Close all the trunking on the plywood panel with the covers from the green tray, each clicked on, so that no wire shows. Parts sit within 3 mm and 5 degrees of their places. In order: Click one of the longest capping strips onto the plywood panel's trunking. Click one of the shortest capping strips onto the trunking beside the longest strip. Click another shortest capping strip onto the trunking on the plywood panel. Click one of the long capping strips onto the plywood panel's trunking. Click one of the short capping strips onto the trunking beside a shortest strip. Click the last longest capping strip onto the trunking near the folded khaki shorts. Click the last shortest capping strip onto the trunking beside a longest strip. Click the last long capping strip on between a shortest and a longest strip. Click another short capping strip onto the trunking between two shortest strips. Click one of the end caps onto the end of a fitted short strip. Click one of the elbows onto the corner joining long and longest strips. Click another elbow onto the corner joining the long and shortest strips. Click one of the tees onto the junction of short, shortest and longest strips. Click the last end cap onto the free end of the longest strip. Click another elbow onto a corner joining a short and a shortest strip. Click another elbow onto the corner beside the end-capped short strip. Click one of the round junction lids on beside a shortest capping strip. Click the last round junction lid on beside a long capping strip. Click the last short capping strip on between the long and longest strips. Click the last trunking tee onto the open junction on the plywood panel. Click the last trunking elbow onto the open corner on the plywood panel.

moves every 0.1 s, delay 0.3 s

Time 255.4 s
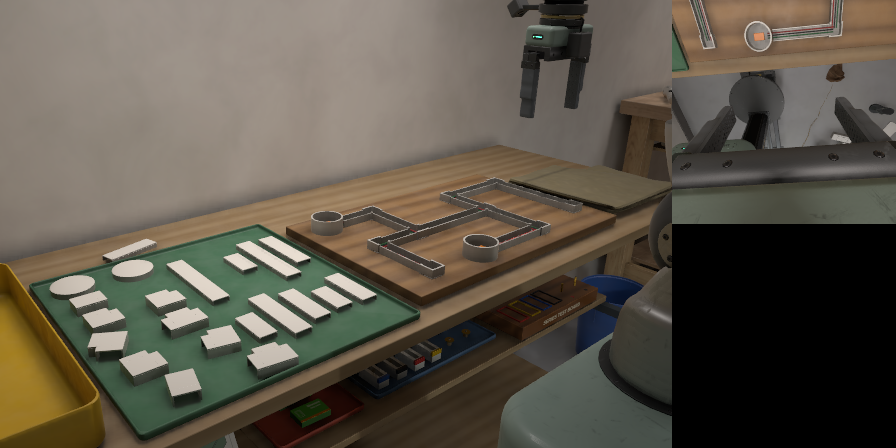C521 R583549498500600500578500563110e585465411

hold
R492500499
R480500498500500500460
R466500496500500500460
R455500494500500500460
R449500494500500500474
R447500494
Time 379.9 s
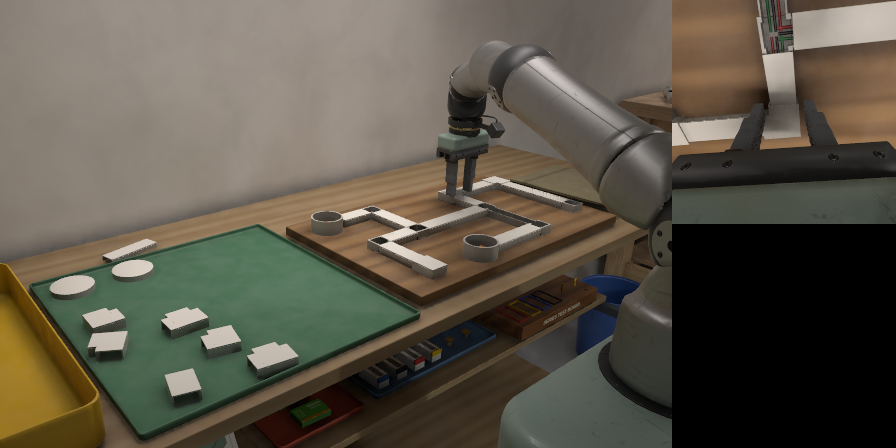C521 R562606572497600504421501438042e566534480

R500519501
R500522500
R500525499
hold
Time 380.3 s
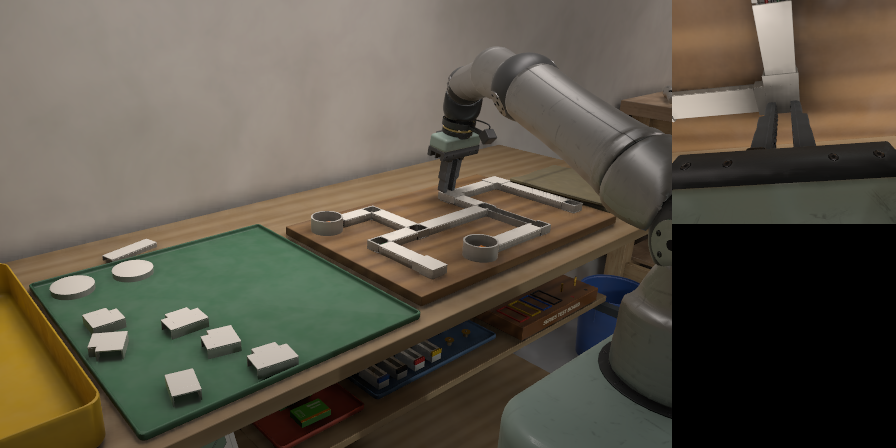C521 R558608577491599512422500438014e567537481

hold
R497502497499499500500
R493483492498497500500
R480475478499493499500
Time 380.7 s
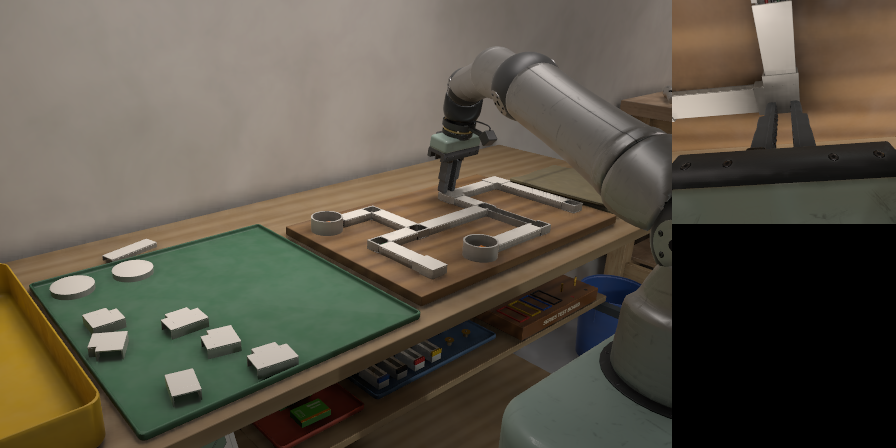C521 R558609577491599512422501438014e567537481

R470479466500488499535
R464492460499486499500
R466496460499485499500
R465498460499485499500e475472473
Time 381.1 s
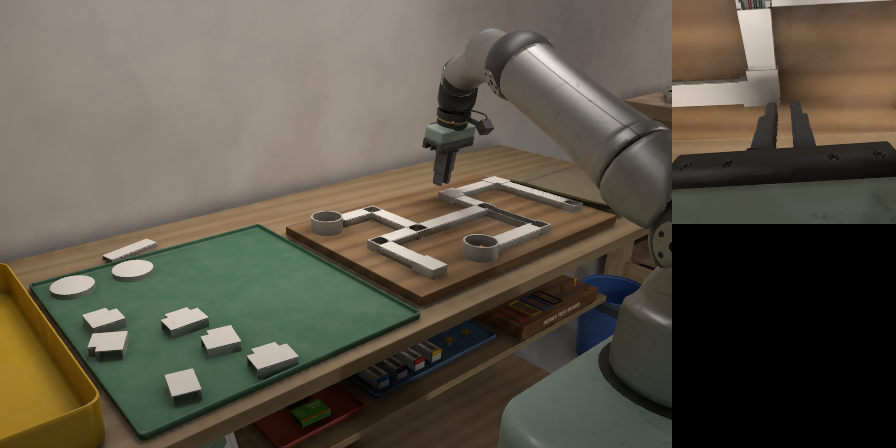C521 R550601569491599510429501430032e560524475

R464499460499485499500
R465500460499486499500
R466500460499486498500
R465500459499485498500
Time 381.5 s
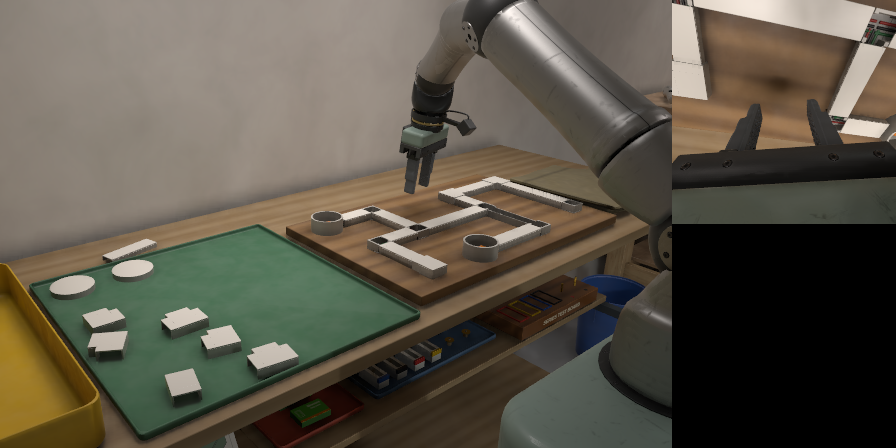C521 R535600551491599507446501416049e549510463

R464500460499485499500
R465500460499486499500
R465500460499486498500
R465500460499486499500
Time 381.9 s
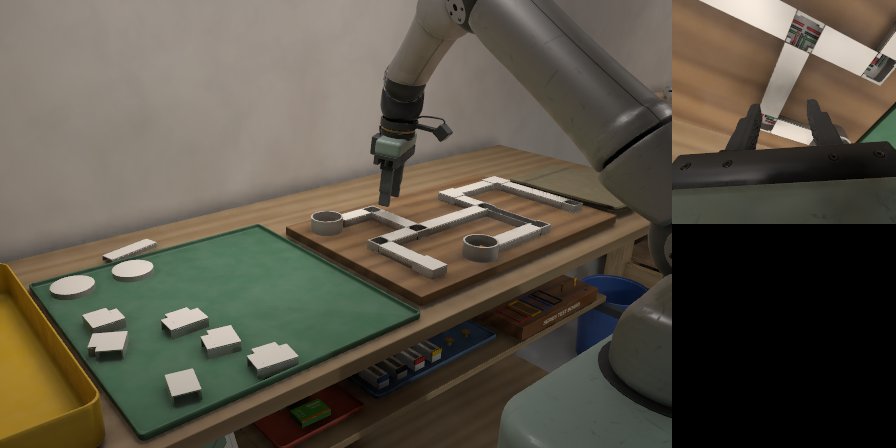C521 R520600533492600504466501406049e542502451

R465500460499485499500
R465501460499485499500
R465500461500486499500
R465500461500486499500
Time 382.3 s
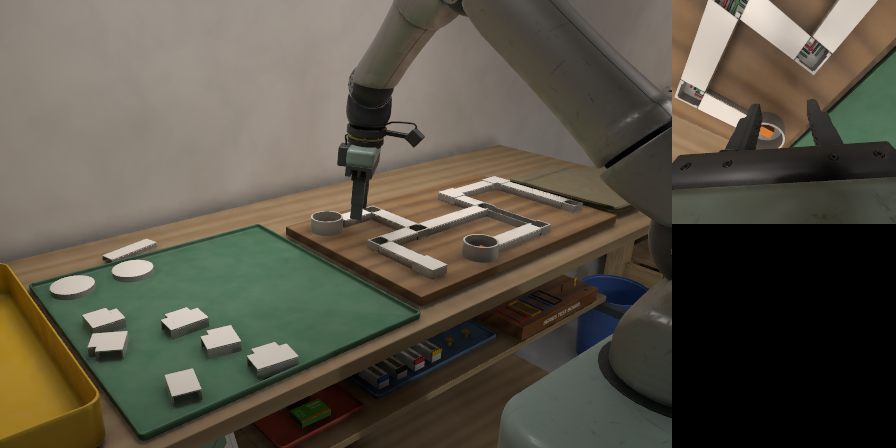C521 R504600515493600501488500401049e537497441

R465500460500486498500
R465500460500486498500
R465500460500485499500
R465501460500485499500
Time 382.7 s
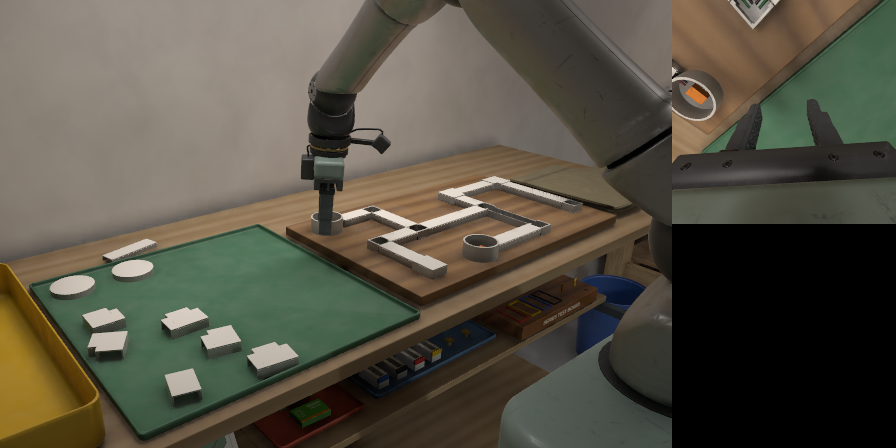C521 R489600498495600500510501400049e532495432

R466501460500486499500
R465501460500486499500
R465501460500486499500
R465502461500486498500
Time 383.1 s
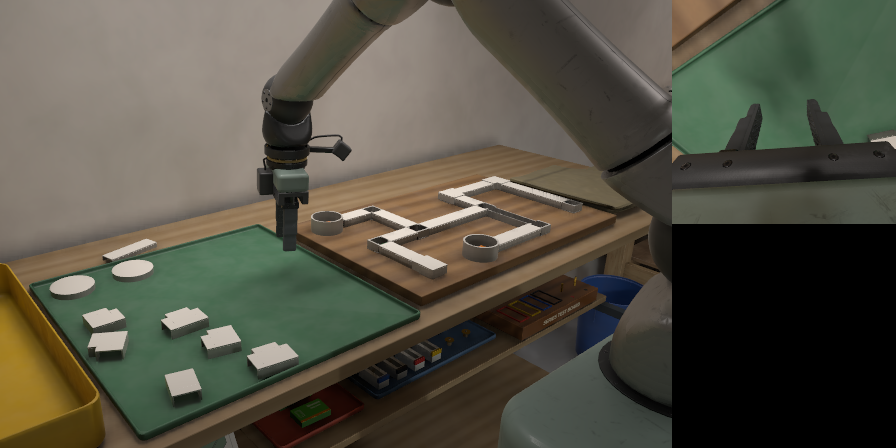C521 R474601480497600499532500405049e527494423

R466504461500486499500
R468508463501486499500
R471512467501488499500
R479515477500492500500
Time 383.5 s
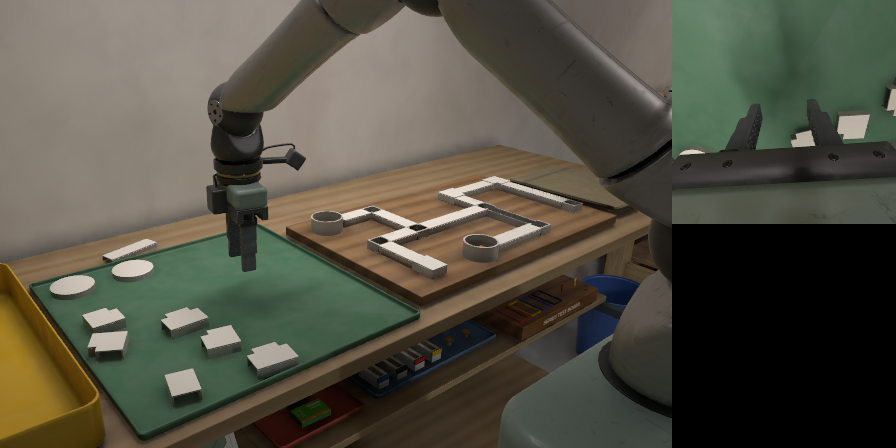C521 R459602462499600499551500414049e522497416

R489515488500496500500
R496509496500498500500
R499503498
hold
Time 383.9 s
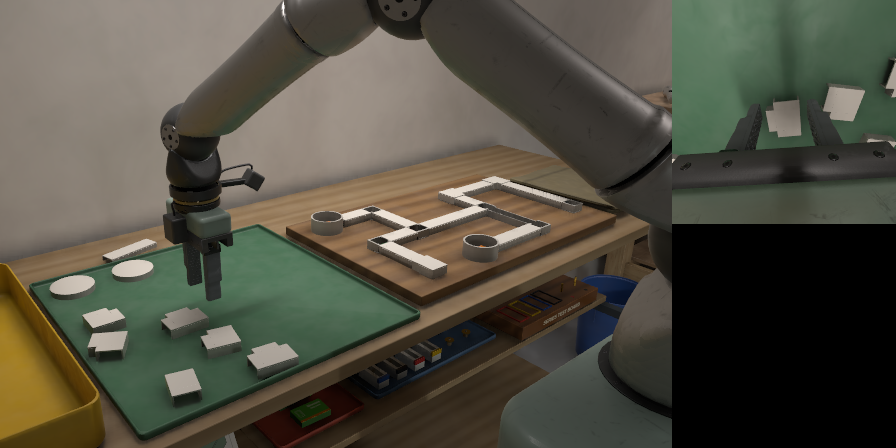C521 R450607452500600500562500422049e516503412

hold
R500509500
R500517500500500501500
R500519500
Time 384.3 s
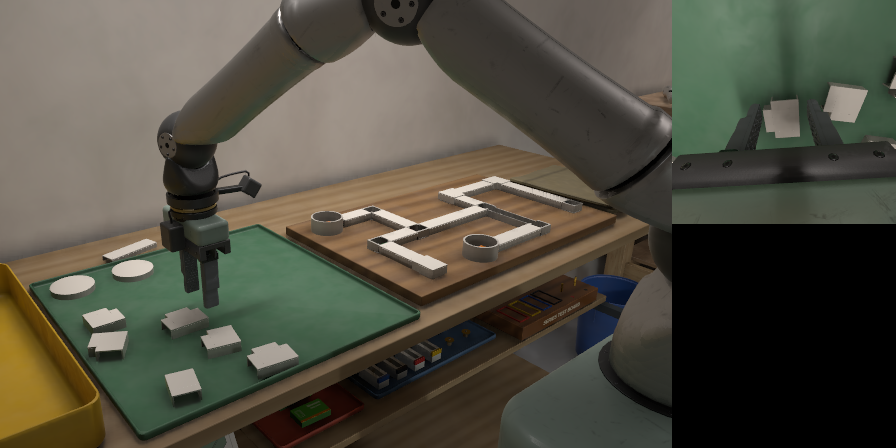C521 R449608451500600500563500422049e516503412

R501515500
R500509500
hold
hold
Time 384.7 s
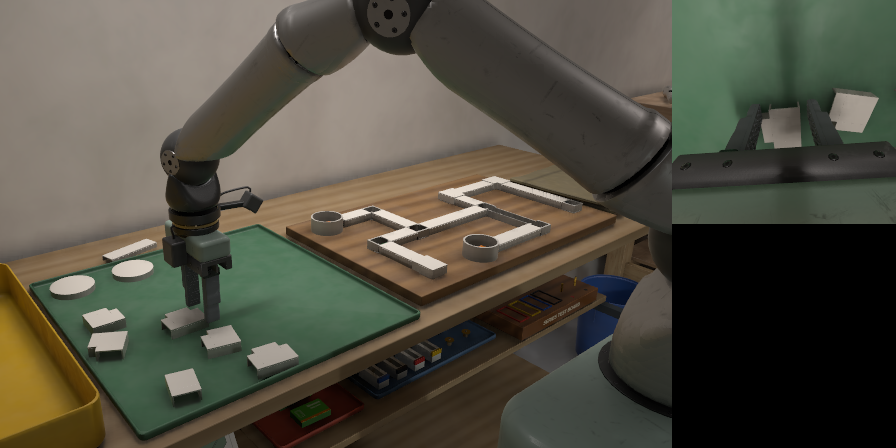C521 R449615451500600500563500422049e514506412

R500500500500500500478
hold
hold
hold
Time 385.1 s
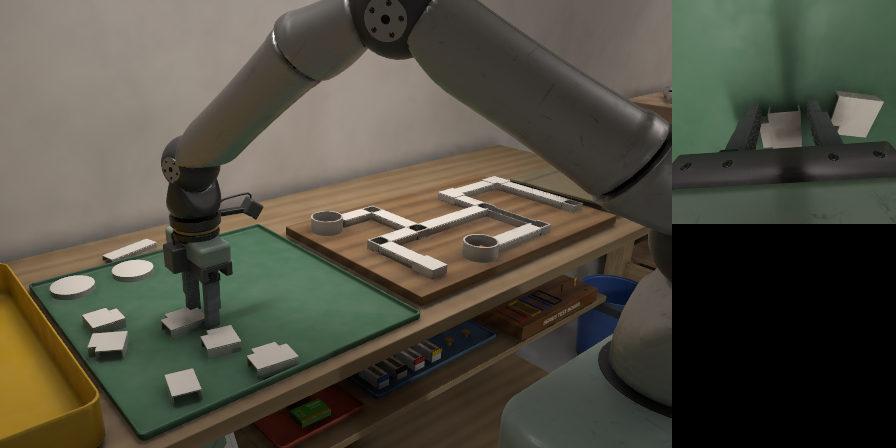C521 R449616451500600500563500422040e514506413

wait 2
R501488501500500500504
R503477503
R513470510
R524471519
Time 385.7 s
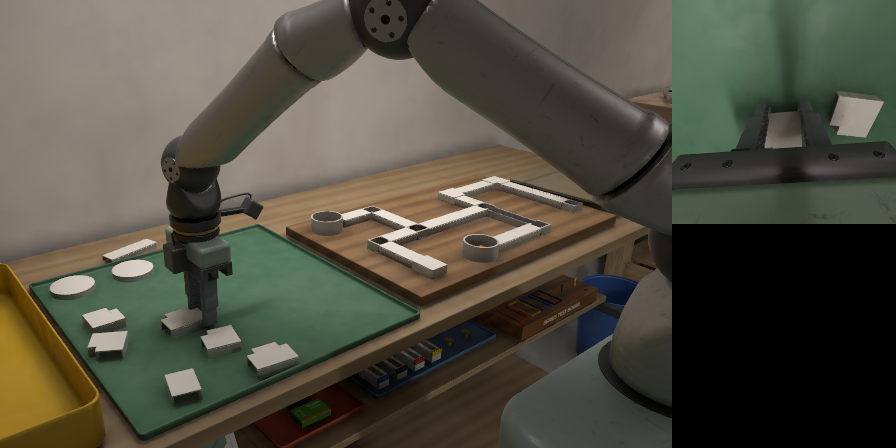C521 R449615451500600500563500422034e514505412

R532477527
R536486530
R538493532
R539495532
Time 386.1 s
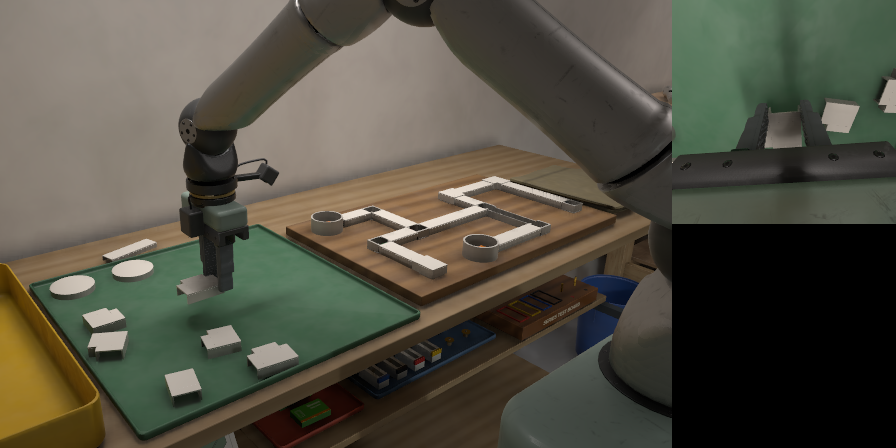C521 R459603459499600500563501422034e522496414

R539498532
R539500532
R539500532
R539500532
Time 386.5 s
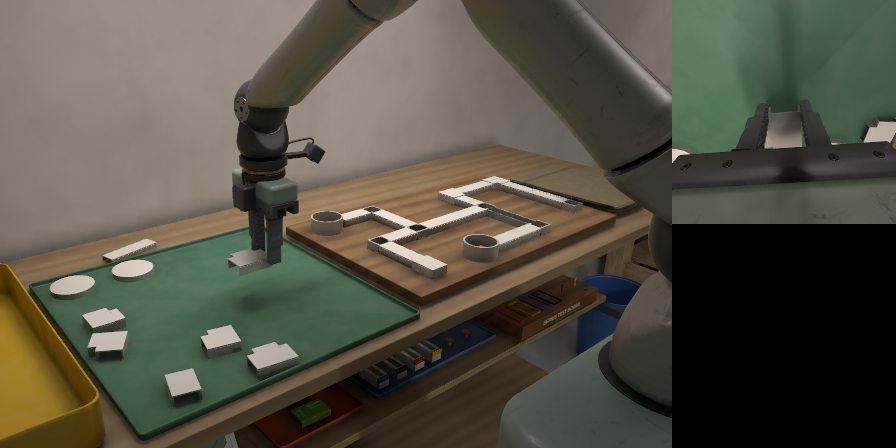C521 R476600473499600500563501422034e530491421

R539500532
R539500532
R539500532
R538500532
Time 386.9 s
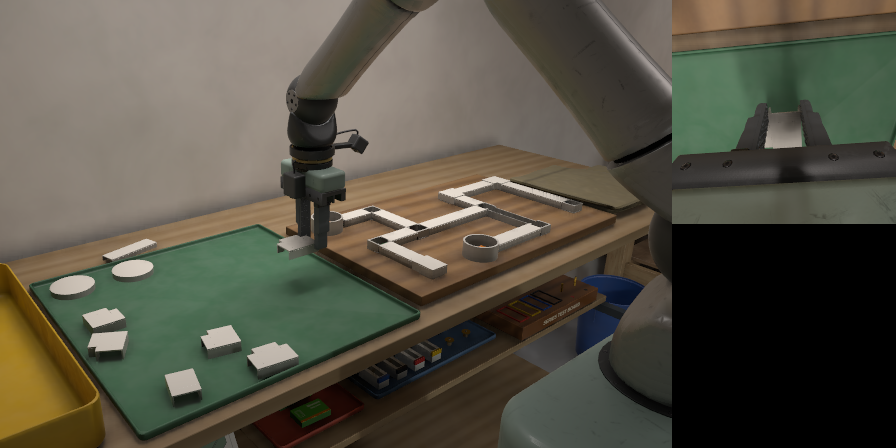C521 R493600487499600500563500422034e537489428

R538500532
R539500532
R539500532
R539501532
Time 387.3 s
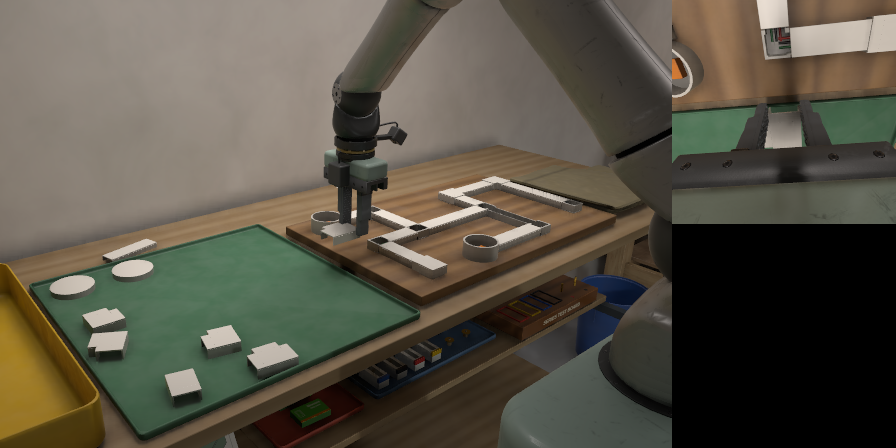C521 R510600502499600500563500422034e543489436

R539502532
R538502532
R536503530
R533504527
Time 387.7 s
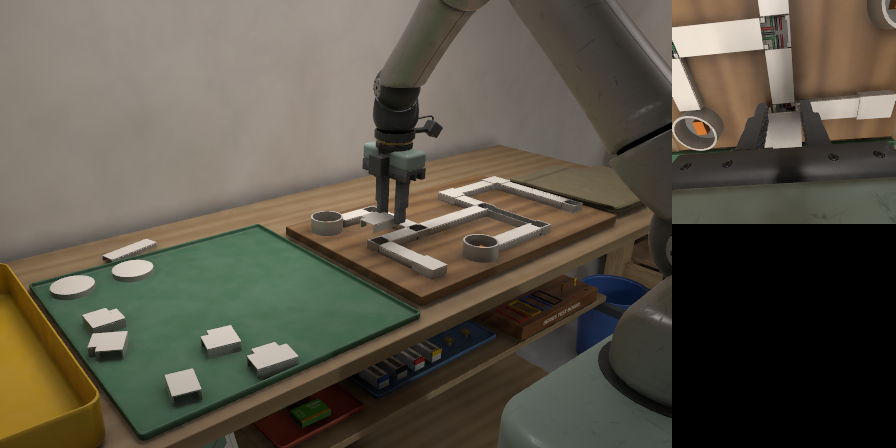C521 R527601516499600500563500422034e550491445

R524507520
R515508512
R506506505
hold
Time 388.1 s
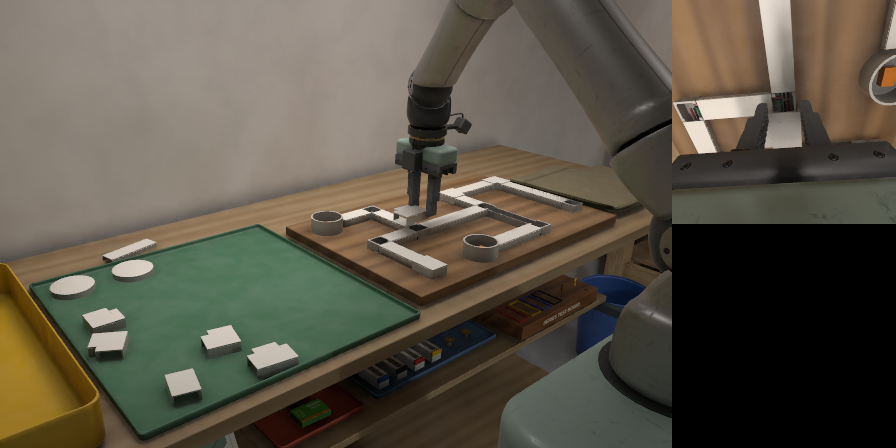C521 R541603527499600500563500422034e555495453

hold
R500500500
hold
R500502500
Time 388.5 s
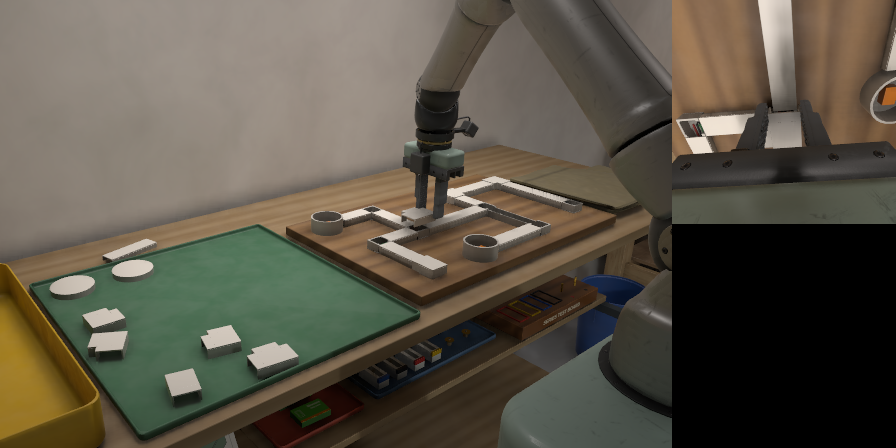C521 R542604529500600500563500422034e556496454

R500506500
R500509500
R500510499
R500510499
R500511500
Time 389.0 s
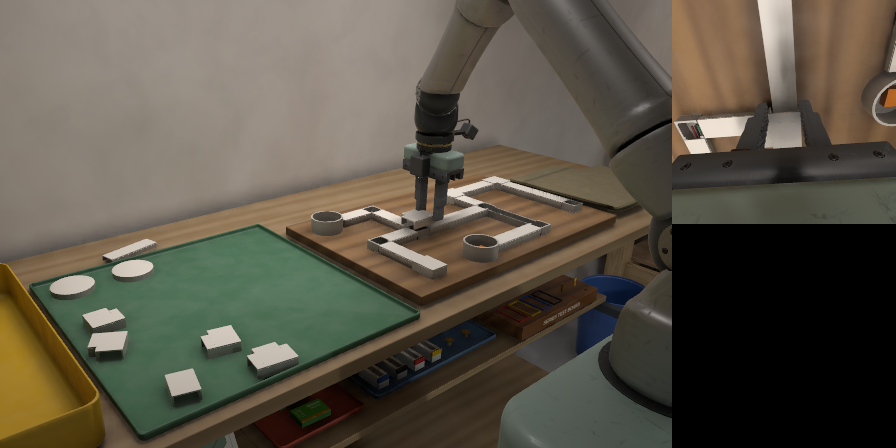C521 R542607529500600500563500422034e556497455

R500509500
hold
hold
R500501500500500500510
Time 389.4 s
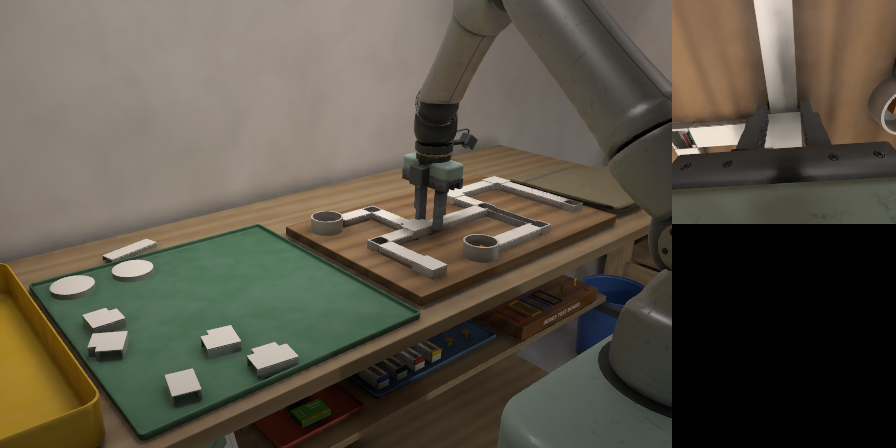C521 R542611529500600500563500422034e555499457

R500499500500500500508
R500492500
R499485499
R489488492
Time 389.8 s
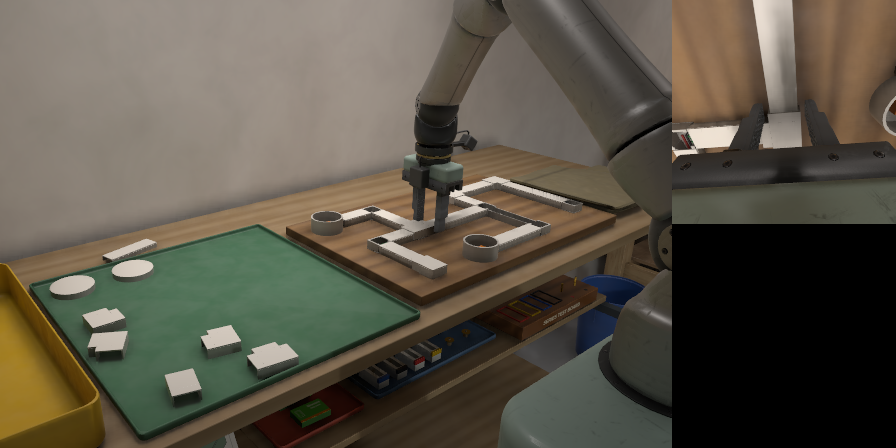C521 R542611529499600500563500422042e555499457

R481496485500500500472
R485504488
R495510496
R500516500
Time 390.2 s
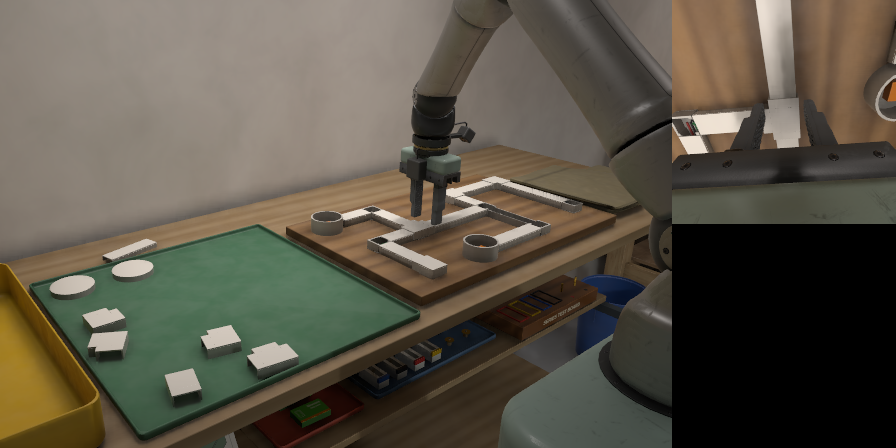C521 R538607525499600500563500422014e554495453

R500518500
R500519500
R500519500499500499500
hold
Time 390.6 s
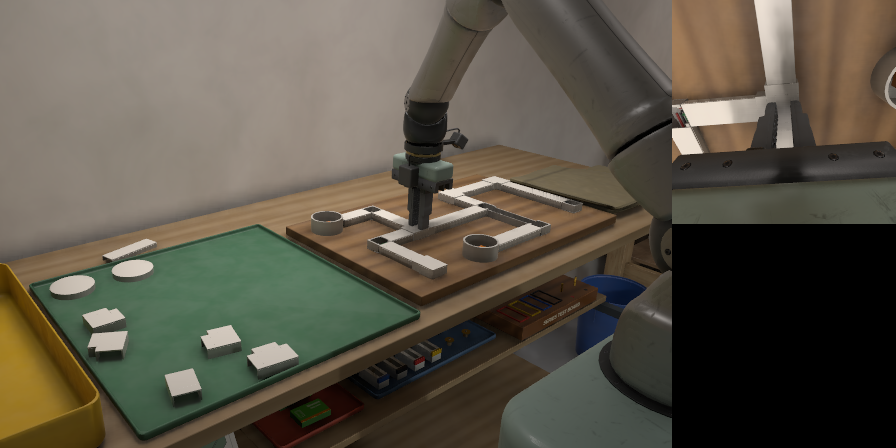C521 R537609524499600501563501422014e553496453

hold
R498499497499499500500
R494482492499497500500
R483475478500493500500
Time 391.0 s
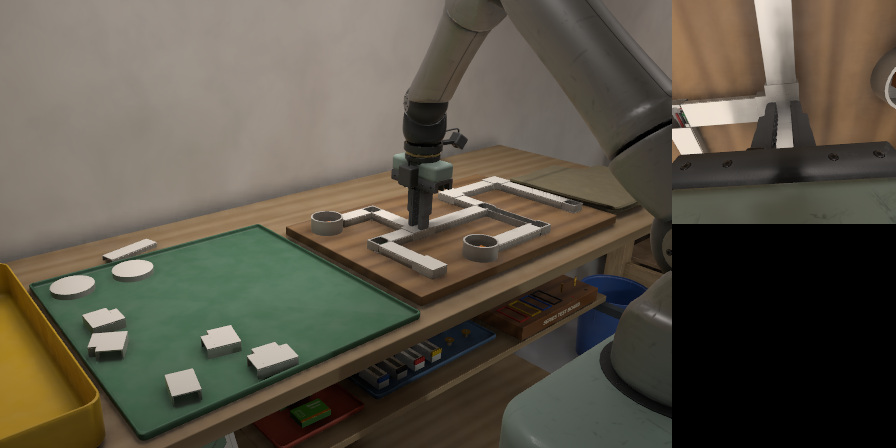C521 R537609524500600501563500422014e552497453

R474480465501489500535
R469491459500486500500
R468496458500486500500
R468498458500486500500
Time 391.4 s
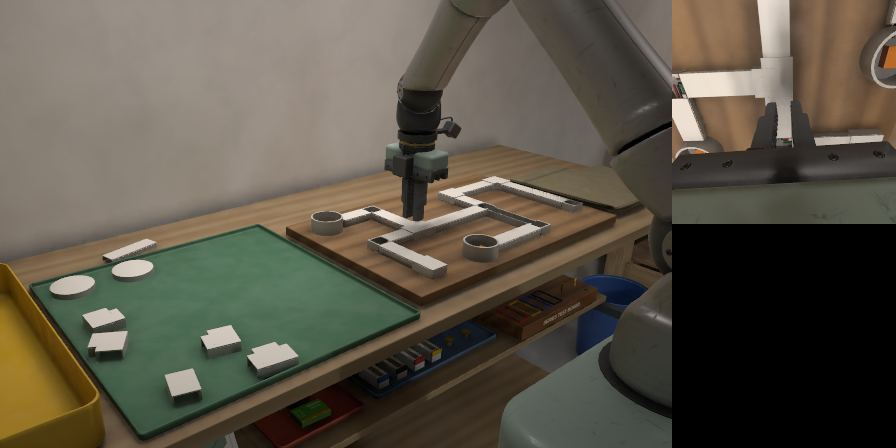C521 R530602515500600500570500429023e552490445

R467499457499486500500
R468500458499486500500
R468500458500486500500
R468500457500485500500
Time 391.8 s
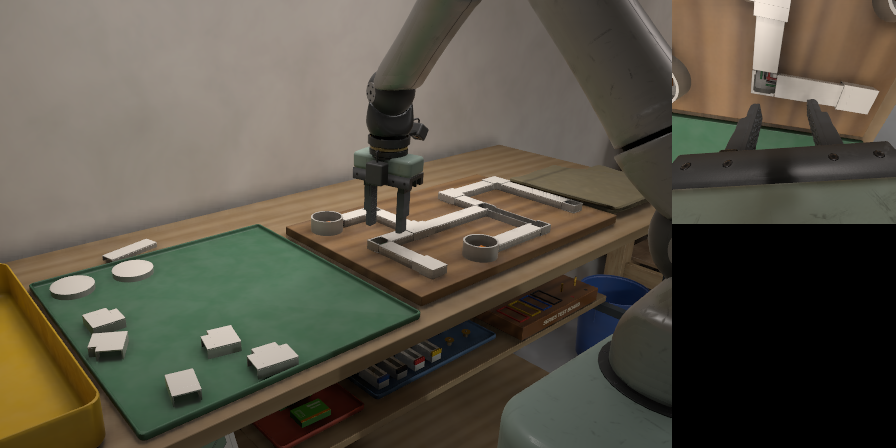C521 R516600496500600500584500446049e549484435

R468500458500485500500
R468500458500486500500
R468499458500486500500
R468500458499486500500
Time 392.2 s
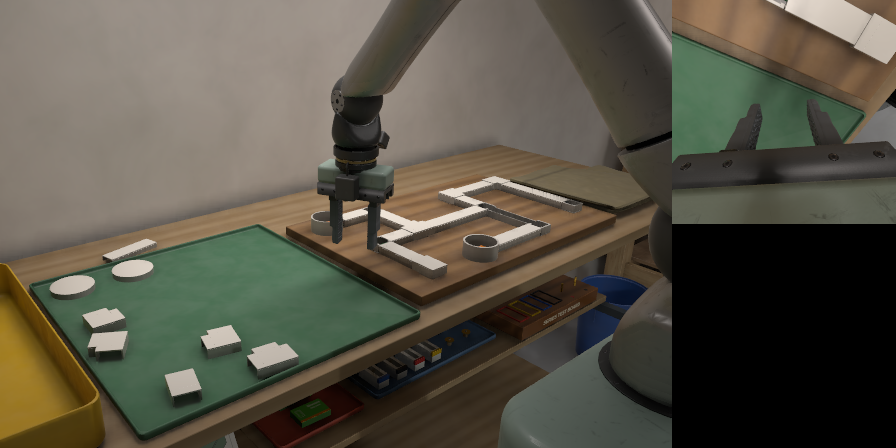C521 R502600478500600500594500466049e546482426

R468501458499486500500
R468500457500486500500
R468499458500486501500
R468500458500486501500
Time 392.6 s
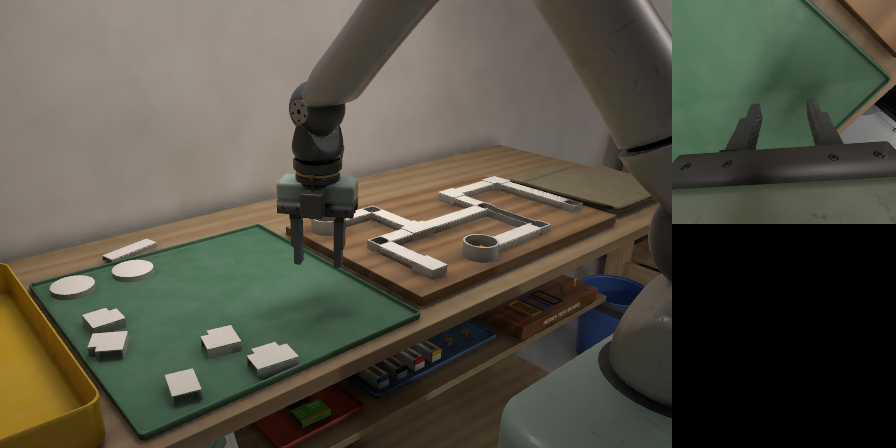C521 R488600459500600500599500487049e542481419

R468500458500486500500
R468500457500486500500
R468501458500486500500
R468503458499486500500
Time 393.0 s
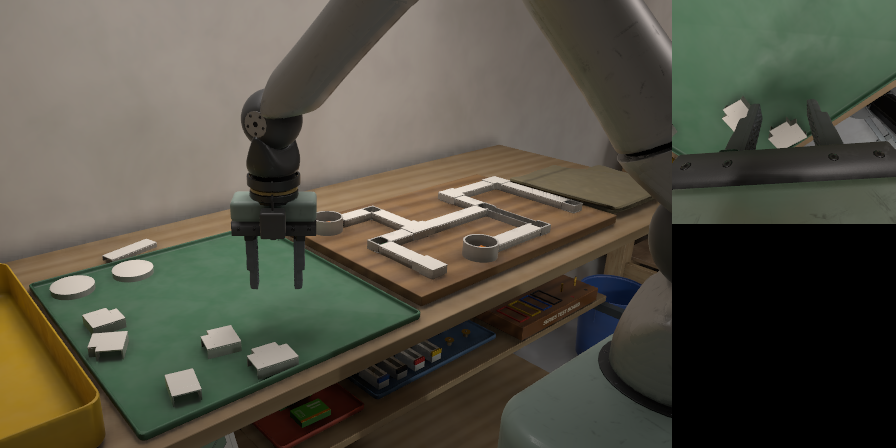C521 R474600440500600500600500508049e537482412

R468504458499486500500
R470508461500487501500e482514491
R473512465500488501500e482515492
R481514476500492500500e484514494
